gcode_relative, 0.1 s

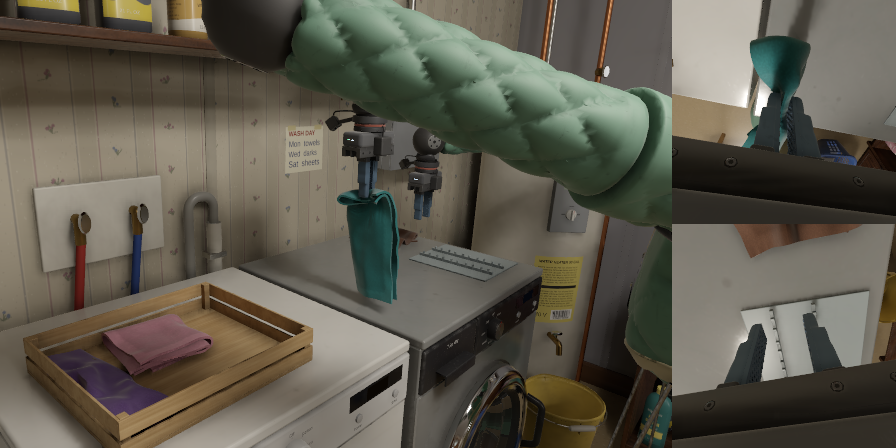R 776 -259 117, 0 0 -100, 6 -100 0, 38. L 664 144 251, -1 0 -100, 0 -100 0, 9. Base. Camera 35 944 449, 64 -72 -26, -74 -67 4

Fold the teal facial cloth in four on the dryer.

T2 G91 G1 X-0.3 Y-7.2 Z-2.5 A0.0 B0.0 C0.0 S7.5
